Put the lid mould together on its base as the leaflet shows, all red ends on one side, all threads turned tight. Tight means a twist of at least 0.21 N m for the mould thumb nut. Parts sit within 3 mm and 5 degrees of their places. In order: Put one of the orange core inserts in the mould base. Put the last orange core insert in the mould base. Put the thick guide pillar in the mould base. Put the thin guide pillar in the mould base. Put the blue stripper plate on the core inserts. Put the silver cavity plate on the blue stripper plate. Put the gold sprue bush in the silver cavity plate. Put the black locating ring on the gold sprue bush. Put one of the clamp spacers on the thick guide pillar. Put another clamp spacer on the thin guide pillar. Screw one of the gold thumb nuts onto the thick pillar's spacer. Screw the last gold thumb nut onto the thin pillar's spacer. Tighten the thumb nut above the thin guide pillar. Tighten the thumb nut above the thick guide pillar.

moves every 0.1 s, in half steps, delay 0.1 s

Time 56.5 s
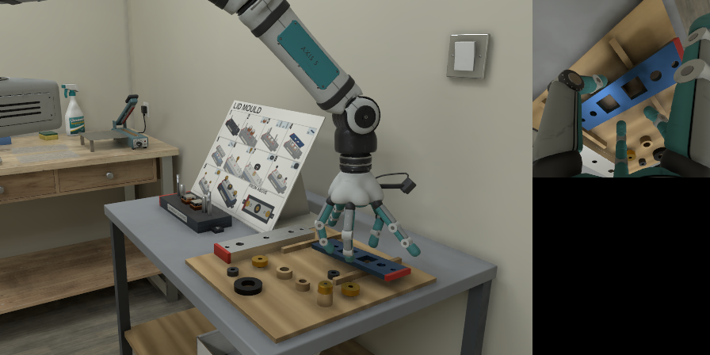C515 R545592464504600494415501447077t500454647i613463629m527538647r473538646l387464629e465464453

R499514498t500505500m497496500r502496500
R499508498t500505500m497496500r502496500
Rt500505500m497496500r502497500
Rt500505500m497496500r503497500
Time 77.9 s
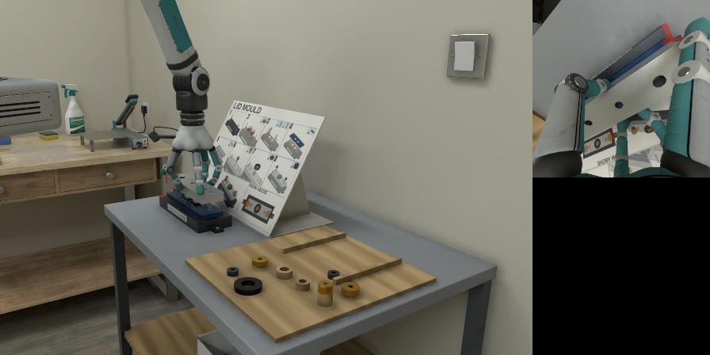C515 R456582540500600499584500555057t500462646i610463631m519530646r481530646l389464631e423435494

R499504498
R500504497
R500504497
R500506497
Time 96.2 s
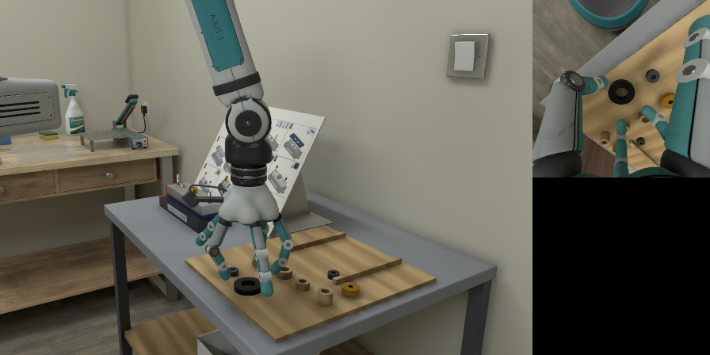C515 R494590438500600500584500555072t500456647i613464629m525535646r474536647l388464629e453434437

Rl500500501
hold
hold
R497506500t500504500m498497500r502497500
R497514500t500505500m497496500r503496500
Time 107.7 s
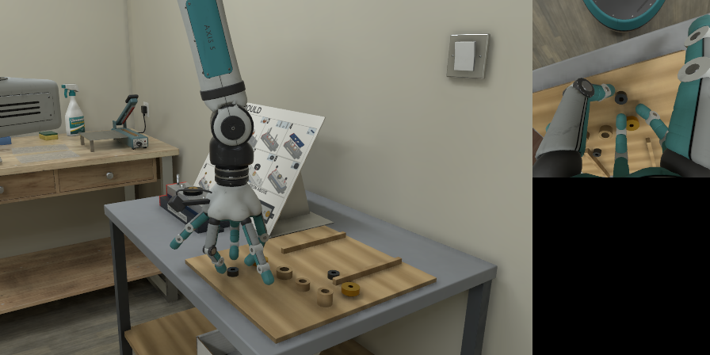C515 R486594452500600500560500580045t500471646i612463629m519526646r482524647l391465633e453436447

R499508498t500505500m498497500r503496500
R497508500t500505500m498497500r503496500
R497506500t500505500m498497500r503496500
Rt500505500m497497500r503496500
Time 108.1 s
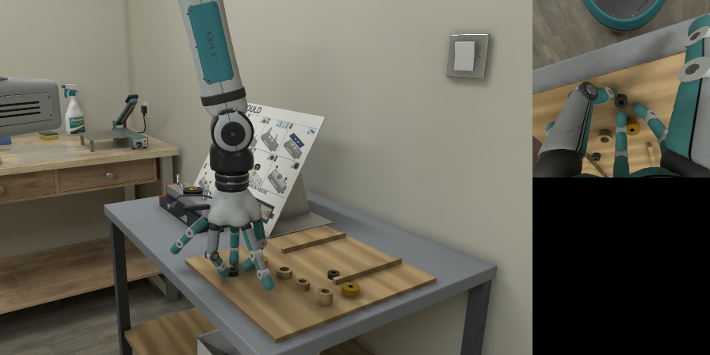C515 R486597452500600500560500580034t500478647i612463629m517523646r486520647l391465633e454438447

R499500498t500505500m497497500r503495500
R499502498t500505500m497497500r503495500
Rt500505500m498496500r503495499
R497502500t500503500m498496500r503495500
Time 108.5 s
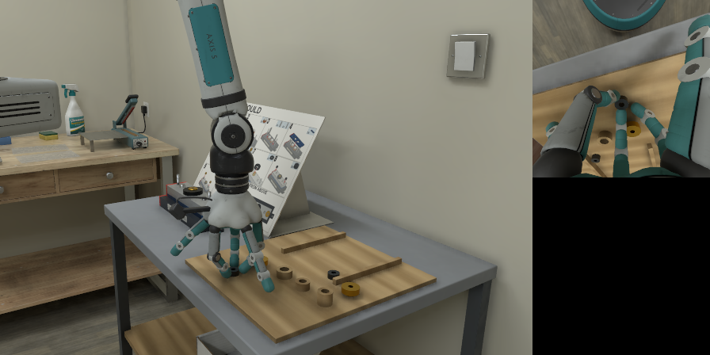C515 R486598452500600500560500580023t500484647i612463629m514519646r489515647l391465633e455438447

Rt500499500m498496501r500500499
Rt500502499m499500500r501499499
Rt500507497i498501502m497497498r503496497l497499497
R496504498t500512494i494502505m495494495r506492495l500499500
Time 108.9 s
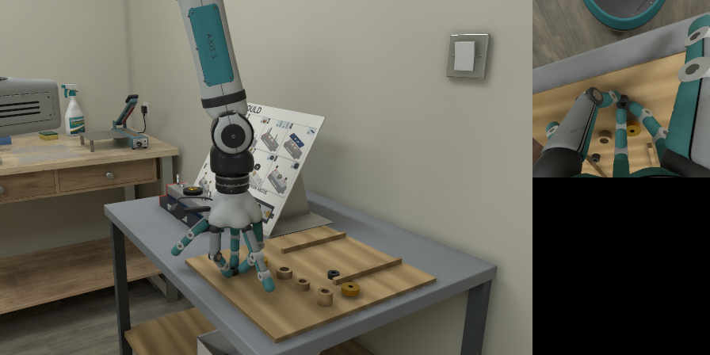C515 R486598452500600500560499580019t500485647i612463629m512517647r490513647l392465633e455438447

Rt500514492m494491494r508489493l503501503
Ri494502505l505502504
Rt500512493i494502505l506502505
R497500500i494502505r507490494l505502504
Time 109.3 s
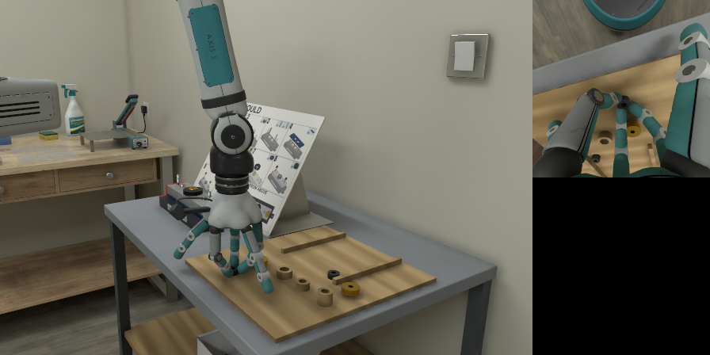C515 R486598452500600500560500580016t500487646i607465634m512516646r491513646l394466636e455438447

R497486502i494502504m493492495l505502503
R493468507i494502504l503501502
R483436532500496500500i493502504
R473412559500494500500i493502504m494491495l504501502
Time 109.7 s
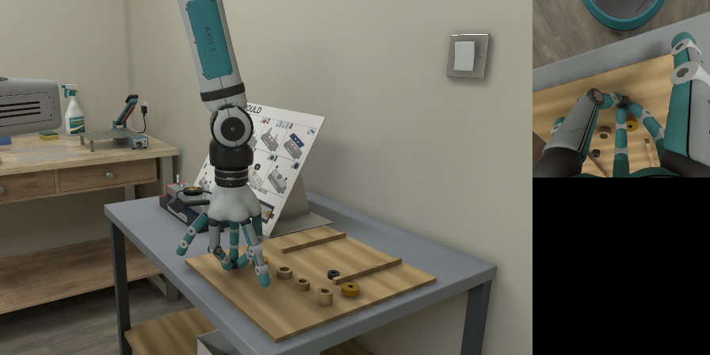C515 R485593453500600500560500580017t500487646i599468640m512517646r491513646l401468640e453436447

R463406589500492500500i493502504
R453420608500490500500i494502503
R448450616501488502500i495502502l504501502
R450480618501488502500l504501502
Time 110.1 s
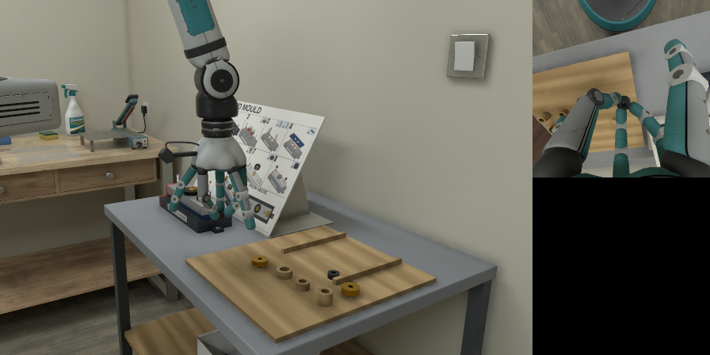C515 R477575474501600500554500584016t500487646i591470644m512516646r491513646l405469642e438422456

R451496617501488502500
R451500617501488502500l504501502
R450500618501490502500
R450500618501490502500
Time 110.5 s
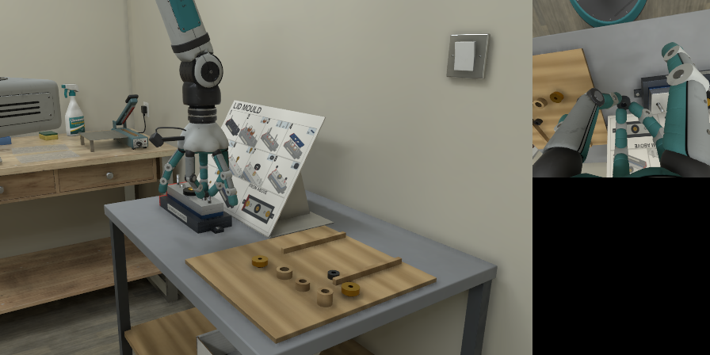C515 R467574499500600500547500588016t500487646i589471645m512516646r491513646l409470644e430421470

R452498618503488500500
R451500617503488500500
R451500617503488500500
R451500617501488502500
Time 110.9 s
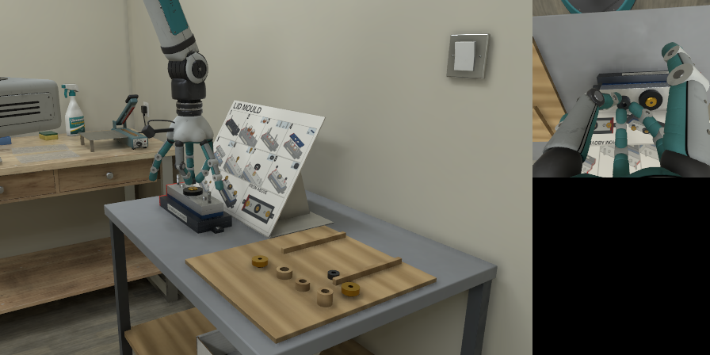C515 R457574522500600500540500592016t500487646i589471645m512516646r491513646l410470645e423424483

R452498618501488502500
R453500613503490500500
R460500595503492500500
R470500571501494502500
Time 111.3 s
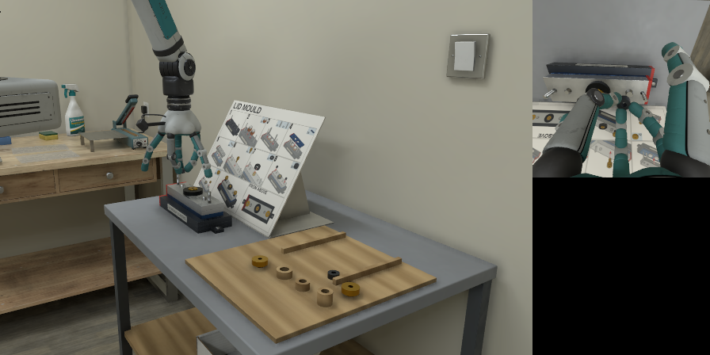C515 R446574550500600500531500595016t500487646i589471645m512516646r491513646l410470645e416430494

R484506539501496502500t500511494m493492495r508490494l501501500
R495512514
hold
hold
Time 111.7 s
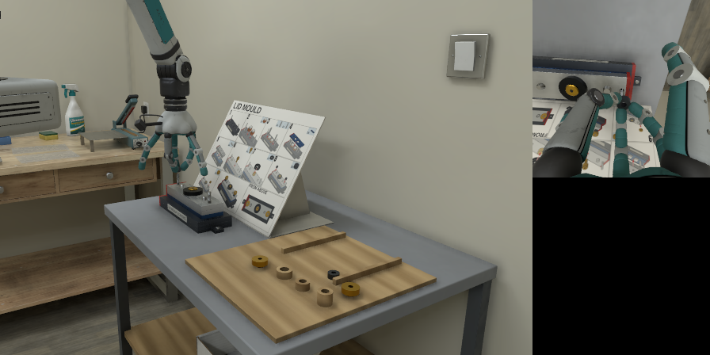C515 R443576558500600500529500596017t500487646i589471645m512516646r491513647l411471645e414434500

hold
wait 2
R504498495
hold
hold
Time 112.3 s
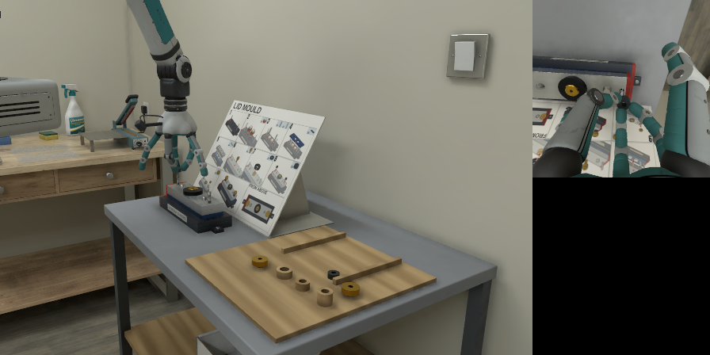C515 R443576558499600500529500596017t500487646i589471645m512516646r491513647l411471645e414435500

hold
hold
R500500497
hold
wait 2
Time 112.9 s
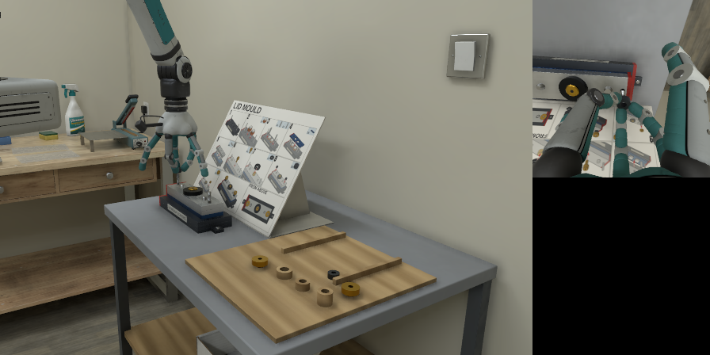C515 R443576558499600500529500596017t500487646i589471645m512516646r491513647l411471645e414435500

R500498497500500497500
R500502497499500496500
R500504497499500496500
R500506497
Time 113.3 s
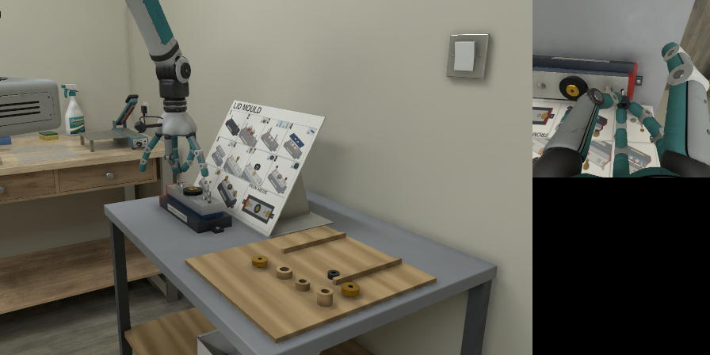C515 R443577558501600500529500596017t500487646i589471645m512516646r491513647l411471645e413435500

R500506497
R500506497
R500506497
R500508497
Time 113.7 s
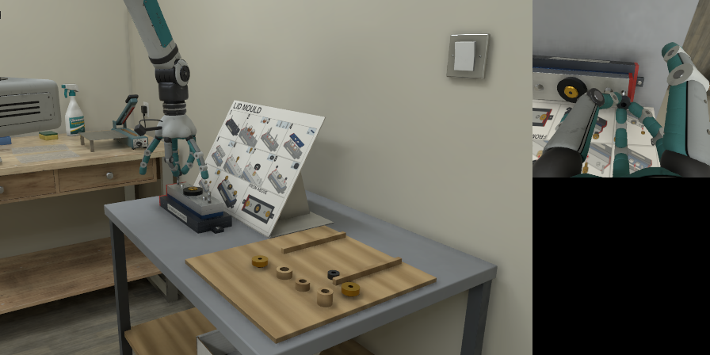C515 R443579558502600500529500596017t500487646i589471645m512516646r491513647l411471645e414436501

R500508497
R500508497
R500510497
R500510497
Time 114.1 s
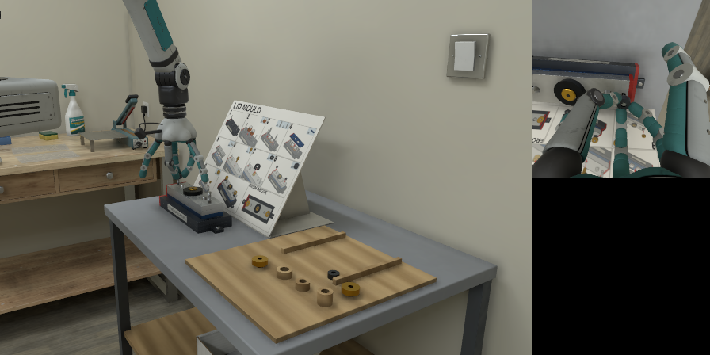C515 R443581558502600500529500596017t500487646i589471645m512516646r491513647l411471645e414437502

R500508497
R500508497
R500510497
R500510497
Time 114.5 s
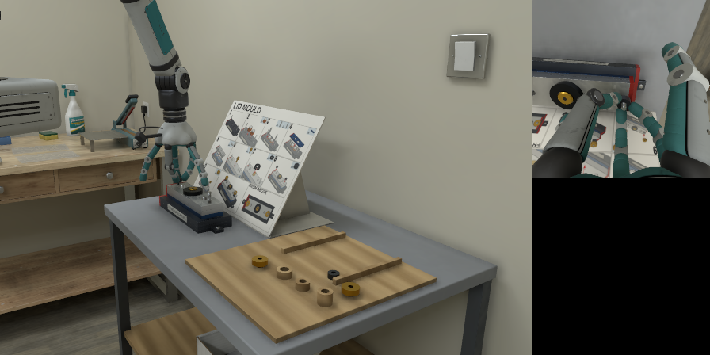C515 R443583558502600500529500596017t500487646i589471645m512516646r491513647l411471645e414439503

R500508497
R500506497
Rt499511494m493491494r509490492
hold
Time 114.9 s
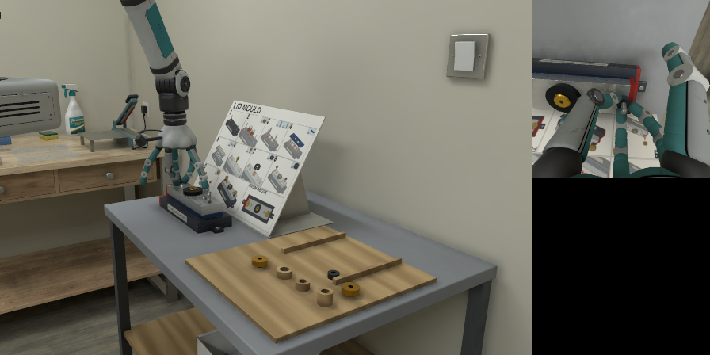C515 R443585558502600500529499596016t500487646i589471645m512516646r491512647l411471645e415440503

hold
Rt500505497m496496497r504495497
R500500497t500500501m499500500r500500501
R500498497t500499500m500501500r499500500
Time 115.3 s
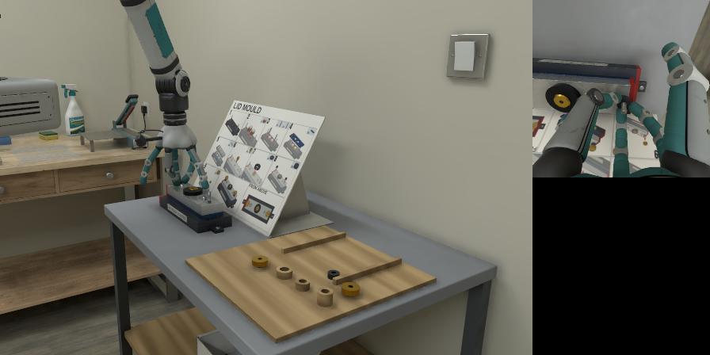C515 R443585558502600500529500596017t500487646i589471645m512517646r491513646l411471645e415440503

R500496497t500499500r499500500
R500484497t500499499m500501499r499500499
R500468497t500498500i502499499m501501500r499501500l498499499
R501448494t500494499i504499498m503504500r497505499l496499498
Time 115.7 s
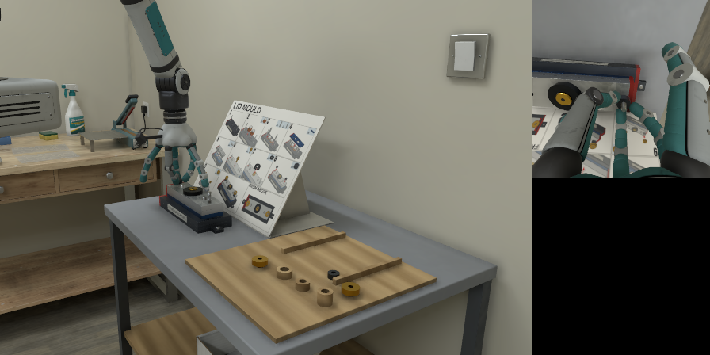C515 R443583558502600500529500596020t500485647i589471645m513518646r489514647l411471645e415439503

R505440489t500489500i514495493m505507501r495507500l486495492
R522456472500502500500t500487500i516495491m507509500r494509500l484495491
R541482451498504501500i513496492l487496491
R562496428498506501500i507498495m503504500r497505500l489496491
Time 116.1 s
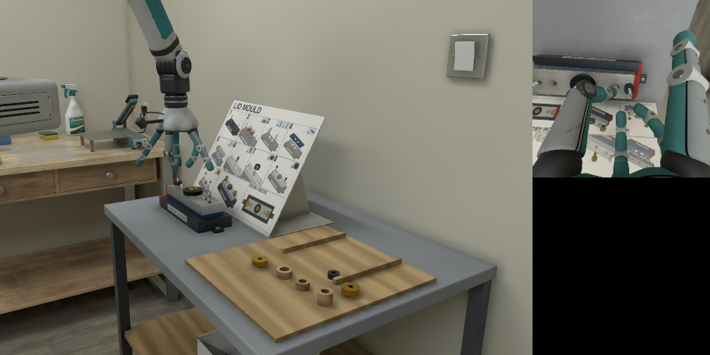C515 R446573554502600500530499595039t500473646i604466637m518525646r485521646l397467638e413432498

R573498410500508500500i505498496m501501500l492497493
R579498401500510500500m499499500
R580498400500510500500i504498496m499498500
R582498401500510500500i504499496m498497500
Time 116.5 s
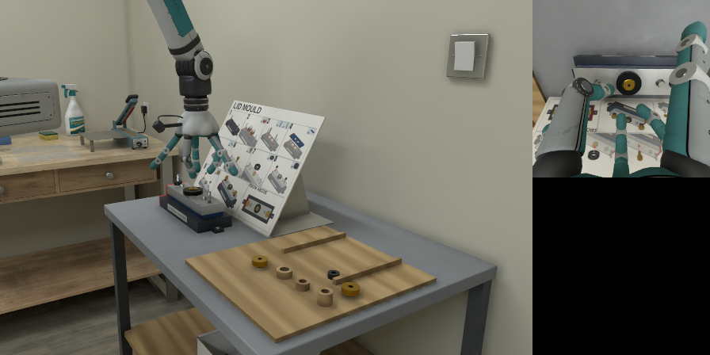C515 R460573537502600500535500594046t500470646i608465633m519527646r483524646l388464630e422429489

R580498400500508500500
R580498400500508500500
R580500400500510500500
R580500400500510500500
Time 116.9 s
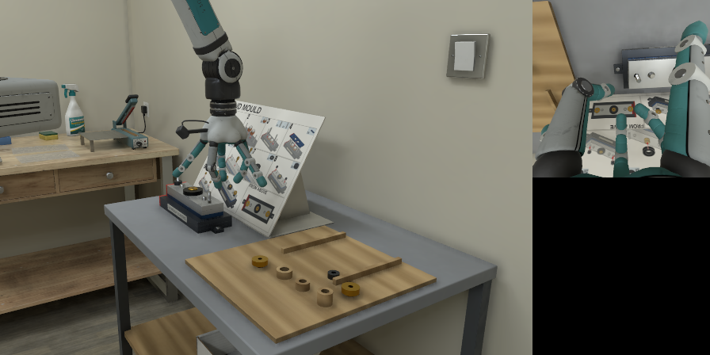C515 R480573513501600500542499591044t500470646i609465633m518524646r483524646l388463629e432427478

R580498402499510498500
R580498402499508498500
R579498401498508501500
R579500401498510501500
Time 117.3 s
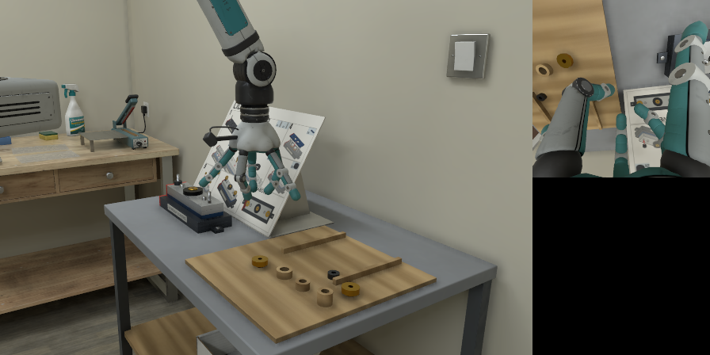C515 R495573495501600501547499588044t500470646i609465633m518524646r483524646l388463629e441429467

R580500402499510498500
R579502401499510498500
R579506401499510498500
R578526404500508500500
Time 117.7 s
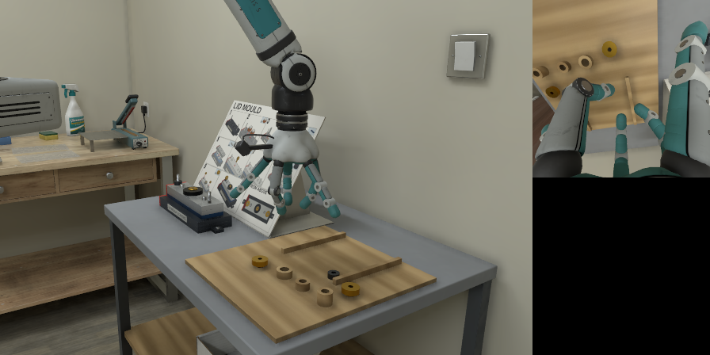C515 R515574471500600500554500584044t500470646i609465633m518524646r483524646l388463629e449433455

R574548407500508500500
R561564421499508498500
R545564440499506498500
R525546467
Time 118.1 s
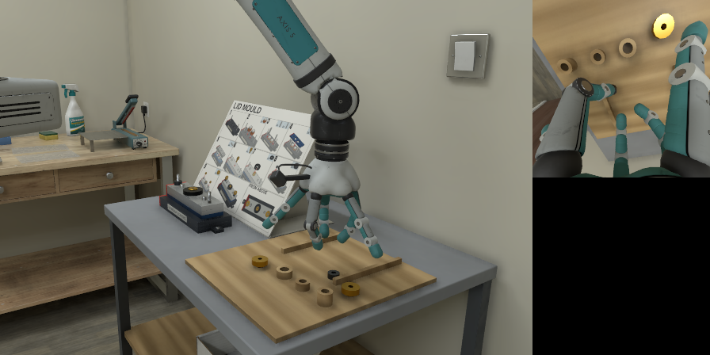C515 R529583454499600501559500581044t500470646i609465633m517524646r483524646l388463629e460447445

R509522489
R499506498
R497502500
hold
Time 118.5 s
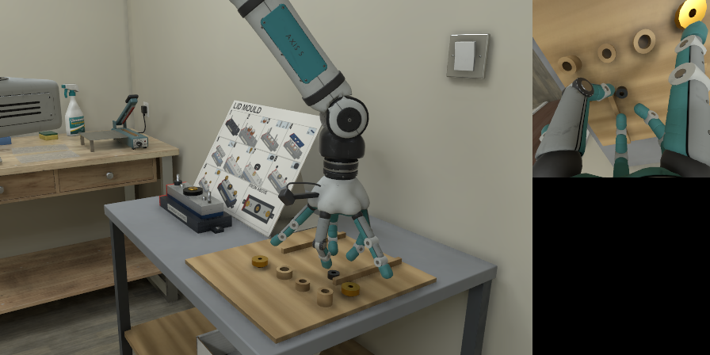C515 R533590449500600500560500580044t500470646i609465633m517524646r483524646l388463629e463453443

hold
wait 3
R494496502
hold
hold
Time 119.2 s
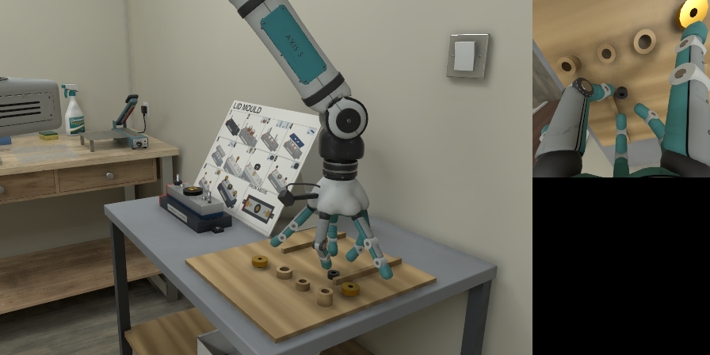C515 R533590450500600500560500580044t500470646i609465633m517524646r483524646l388463629e463453443

hold
R498504501t500502500m499499500r501498500
R497512502t500505500m498497500r502496500
R496520501
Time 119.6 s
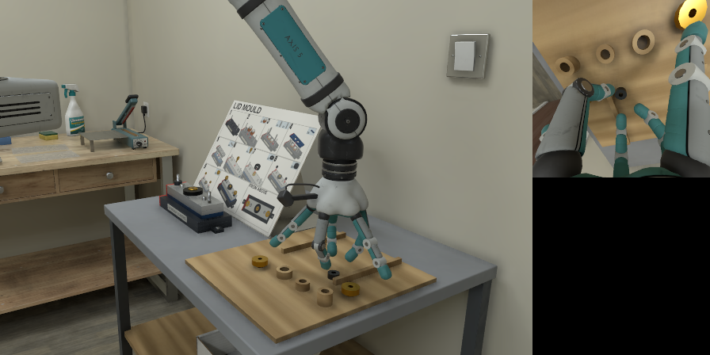C515 R532591450500600500560500580042t500471646i609465633m517524646r483524646l388463629e463454443

R496522501t500505500m498497500r503496500
R497520500t500505500m498497500r503497500
R497516500t500505500m498497500r503497500
R497512500t500505500m498497500r503496500
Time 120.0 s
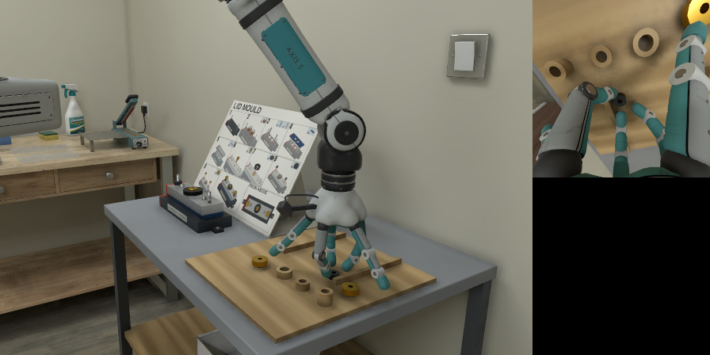C515 R532596450500600500560500580032t500478647i609465633m515520646r486519646l388463629e464457444

R500506500t500505500m498497500r503496500
R498502501t500505500m498497500r503496500
R497500500t500505500m498497500r503496500
R496502498t500505500m497497500r503496500
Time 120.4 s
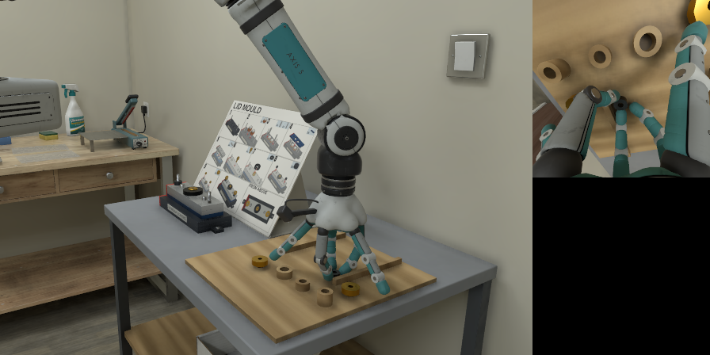C515 R532598450500600500560500580022t500483647i609465633m513517646r489516647l388463629e465459444

Rt500499500m497497501r500500499
Rm497496500r499500499
Rt500505497m498497498r503495497l501500501
Rt500512494i501500499m496495496r506492496l505502504
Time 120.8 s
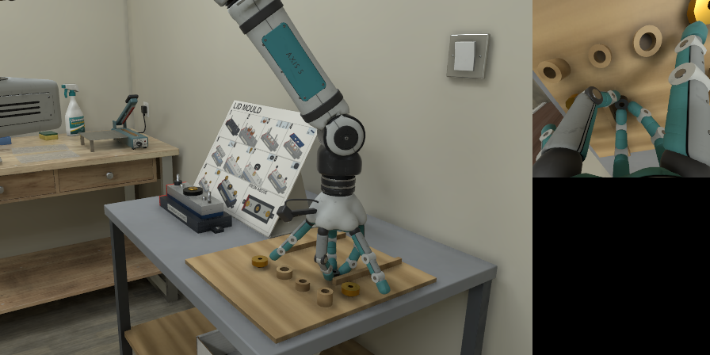C515 R533598450500600500560500580020t500484647i609465633m511515647r489515647l388463629e465459444

Rt500516492i497501502m495493494r508489494l506502505
R497502500i495501504m495492495l506502505
Rt500513493i495501504l506502505
R496498501i497501502r506489494l506502505
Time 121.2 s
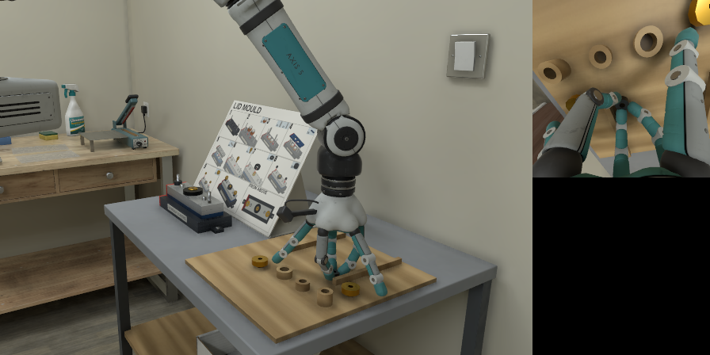C515 R532598450500600500560500580016t500487646i604467637m510515646r491514646l393465634e465459444

R494488502t500512493l506502504
R492470506500498500500l506502504
R476438522500490500500i497501502l506502504
R456412542500482500500i496501503l507502504
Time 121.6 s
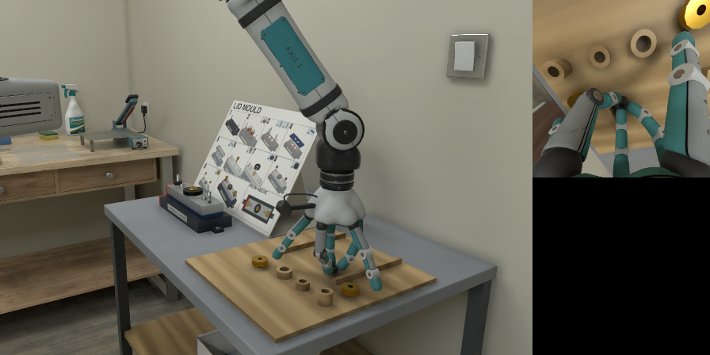C515 R532595451500600500559500580016t500487646i600468640m511514646r490514646l400467639e464456444

R438408565500472500500
R424422580500464500500
R417452587500462500500i502499499l504502502
R416480588501462502500
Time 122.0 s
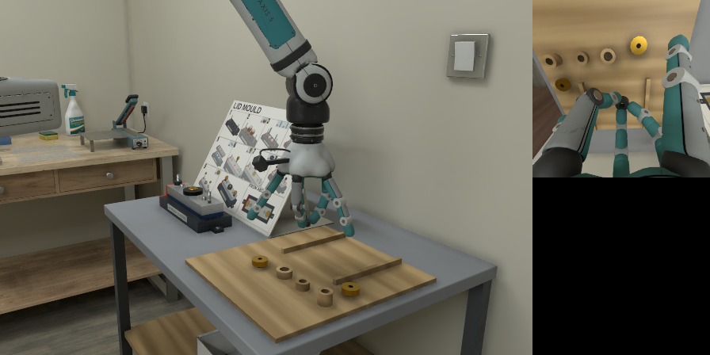C515 R518576466501600500539500592016t500487646i597468642m511514646r490514646l407469643e454438450

R413496588500462503500l504501502
R415498587501462502500
R415498587501460502500
R416496588501460502500
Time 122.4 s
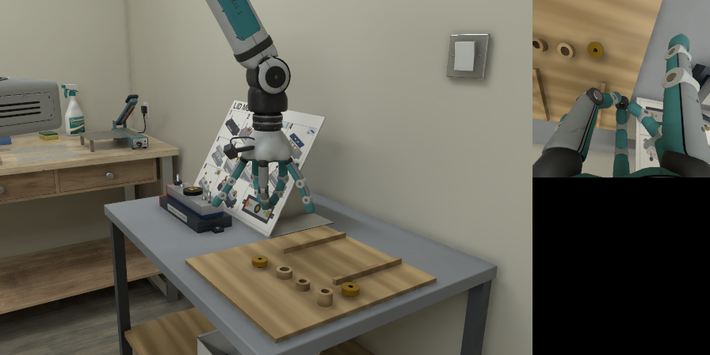C515 R502576483500600500515500599016t500487646i598468642m511514646r490514646l410471645e445431461

R416498588501462502500
R417498587500462500500
R416498585500462500500
R419498583501464502500t500512494r506488493
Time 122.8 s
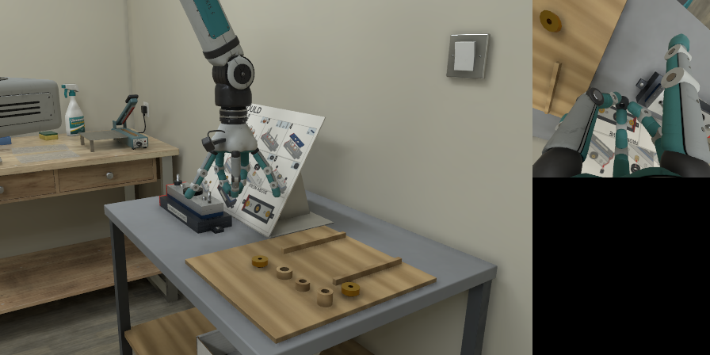C515 R481575505500600499482501598016t500487646i598468642m511514646r490514646l411471645e436428472

R433498571501470502500
R450498551501476502500
R473502527503486500500
R490504510
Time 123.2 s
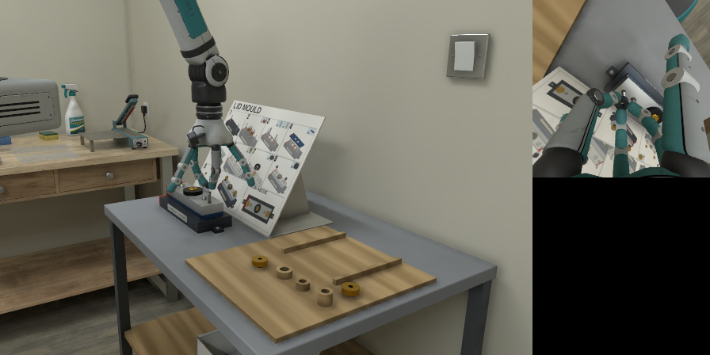C515 R469575518500600499463501593016t500486647i598468642m510514646r490514646l411471645e429427481

hold
hold
hold
hold
hold
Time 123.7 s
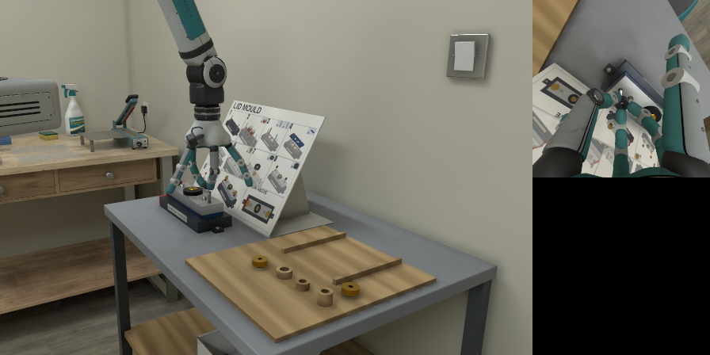C515 R468576520500600500461500592016t500486647i598468642m510514646r490513646l411471645e429427481

R502500496
hold
hold
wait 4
R499500498499500498500
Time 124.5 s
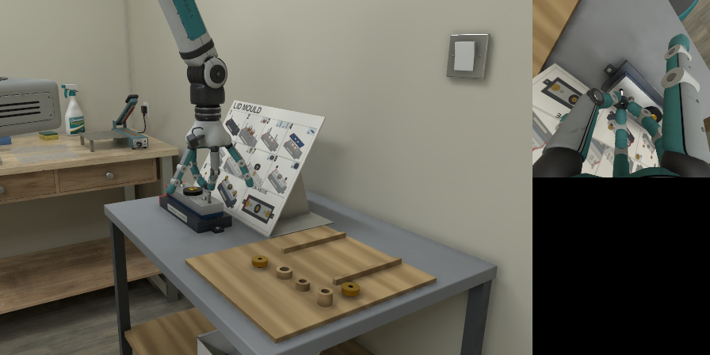C515 R468576519500600500461500592016t500486647i598468642m510514646r490513646l411471645e429427481

R499504498496500495500
R498506497
R499504496499500498500
R500504497
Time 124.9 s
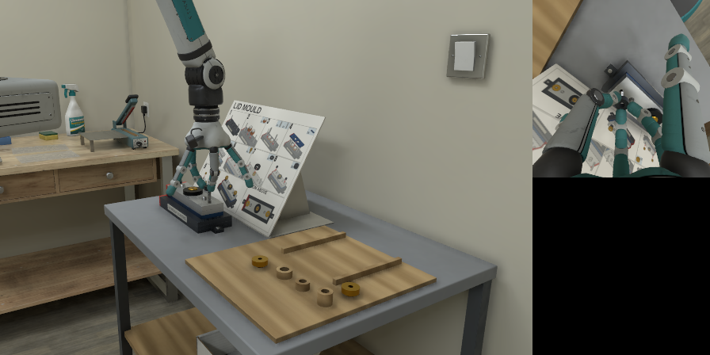C515 R468577519502600499461502592016t500486647i598468642m510514646r490513646l411471645e428428482

R500506497
R499508498
R499508498t500512493m496492496r506487493
R499508498
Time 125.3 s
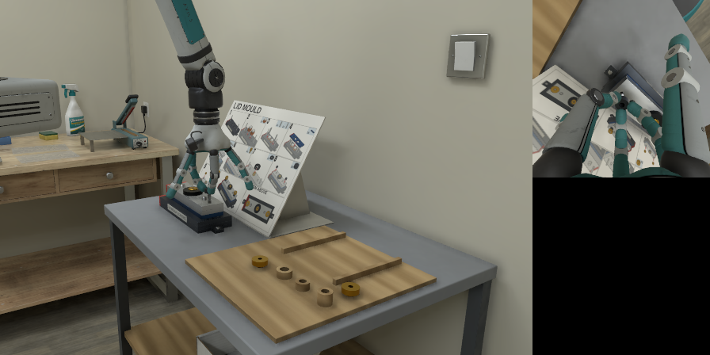C515 R468579519502600498461502592016t500486647i598468642m510514646r490513646l411471645e429429483

R500508497
R500510497
R499510498
R499510498
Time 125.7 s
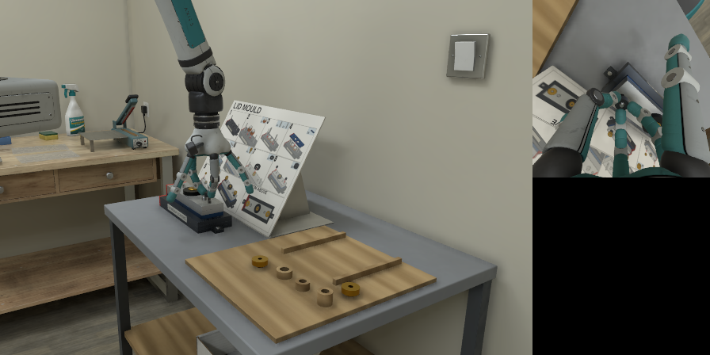C515 R468581519502600498461502592016t500486647i598468642m510514646r490513646l411471645e430430484

R499510498
R500510497
R500508497
R499508498
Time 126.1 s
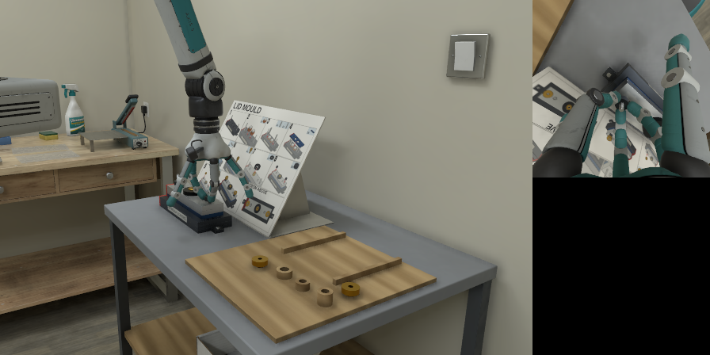C515 R468584519502600498461502592016t500486647i598468642m510514646r490513646l411471645e431432485

R499506498
hold
hold
Rt500506497i501500499m498496498r504494497
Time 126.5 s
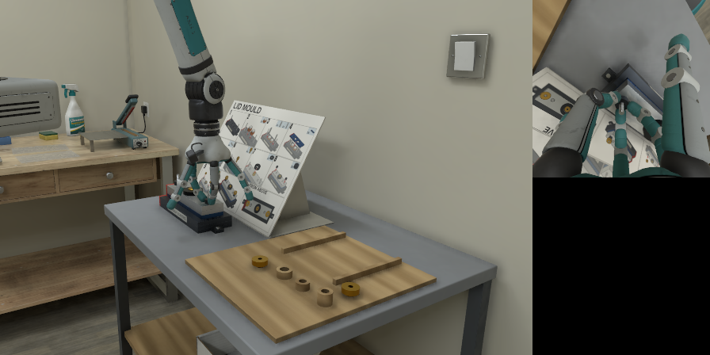C515 R468585519502600498461502592016t500486647i597468642m511514646r490513646l411471645e432433485

Rt500499500i501500500m500499500r500499500
R499498498m500501500r500501500
R499496498m501501500r499501500
R500484497t500500499
R500470497t500499499i499500501m501501499r499501499
R499458496t500495500i500500501m503504500r497504500l498500499
